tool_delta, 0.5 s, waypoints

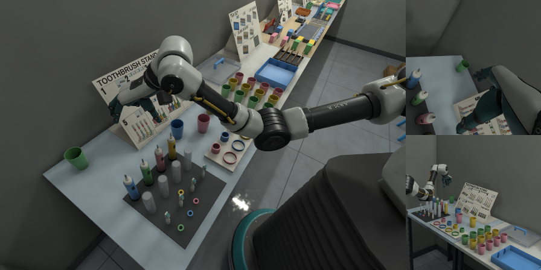R -159 397 390, -6 100 8, -100 -5 -8, 96, tips 15 -12 123, 23 106 124, 6 106 125, -10 40 66, -21 39 60. Base. Camera 643, 6 76 65, 100 -8 0

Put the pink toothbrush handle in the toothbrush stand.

R531500485508508526500t500500500i500500500r500500500l500500500 B500500500
